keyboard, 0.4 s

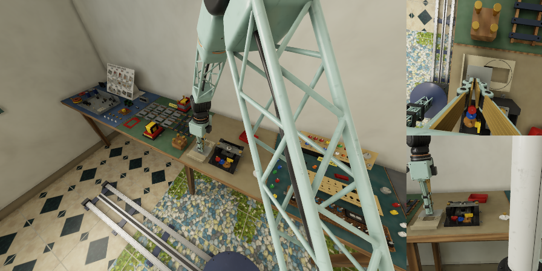R -11 698 561, 1 100 -3, 48 2 88, 5. Camera 782, 0 72 70, 100 0 0

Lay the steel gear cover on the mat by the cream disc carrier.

> a19 f41 w11 x5
